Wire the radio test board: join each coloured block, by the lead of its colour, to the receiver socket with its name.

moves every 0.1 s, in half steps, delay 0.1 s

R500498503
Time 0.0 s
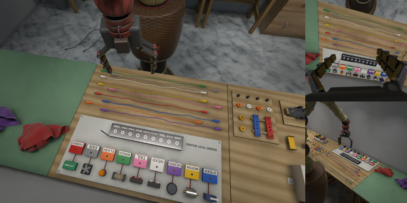C565 R482600327500600500600500507132e493466409

B500503494
B502512480
B503524461
B505534446
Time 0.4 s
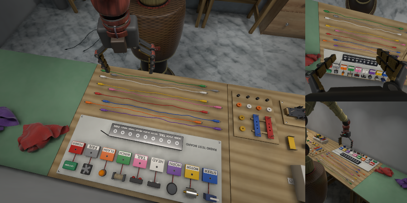C565 R479601328500600500600500503132e494466409

B506539438
B507539438
B505533445
B503524460
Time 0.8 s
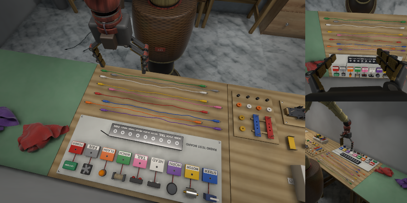C565 R474600331500600500599500487132e500466408

B502512480
hold
hold
R499496502
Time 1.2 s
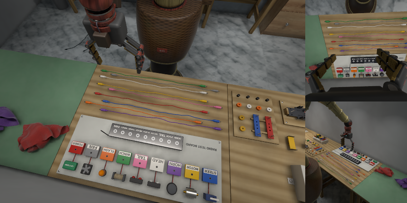C565 R471600332500600500598500481132e503466408

hold
hold
hold
hold
